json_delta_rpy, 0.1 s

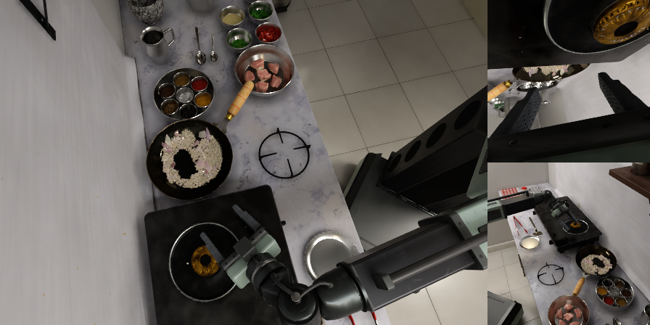R 541 -619 999, -24 -80 -55, 95 -30 2, 86. Camera 583 -528 1665, -28 -18 -94, -52 85 -1

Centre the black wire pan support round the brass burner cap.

{"arm": {"position": {"x": -25.9, "y": -3.6, "z": 0.0}, "rotation": {"roll": 0.1, "pitch": 0.2, "yaw": -2.1}, "grip": 0.73}}
